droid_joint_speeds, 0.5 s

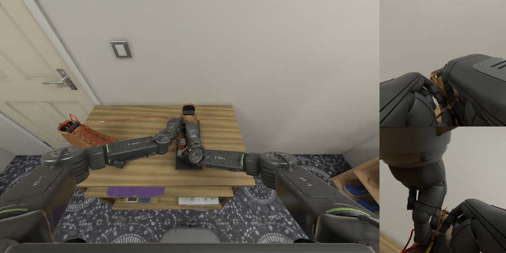R joints 49 15 -97 72 -55 -60 132, 610 23 142, 78 28 -56, 58 0 81, 0, tips 15 31 90, 16 43 92, 6 37 54, -8 35 49, -18 34 44. L joints 53 31 -90 87 -24 -41 117, 609 42 139, 47 -36 -81, -86 0 -50, 6, tips 15 -26 91, 15 -53 92, 5 -36 62, -8 -34 55, -18 -33 49. Torso joints 848. Base. Head 0 50. Camera 131 1 713, 64 0 -77, 0 -100 0

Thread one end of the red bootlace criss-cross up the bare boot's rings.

[0.00, 0.07, 0.02, 0.10, 0.04, -0.03, -0.09, 1.00, 0.000, 0.000, 0.000, 0.000, 0.000, 0.000, 0.000, 0.000, 0.000, 0.000, 0.000, 0.000, 0.000, 0.000, 0.000, 0.12, 0.11, -0.04, 0.16, 0.32, -0.01, -0.15, 0.92, 0.000, 0.000, 0.000, -0.002, -0.001, 0.000, 0.000, 0.000, 0.000, 0.000, 0.000, 0.000, 0.000, 0.000, 0.000, 0.000, 0.000, 0.000, 0.000, 0.00, 0.00]
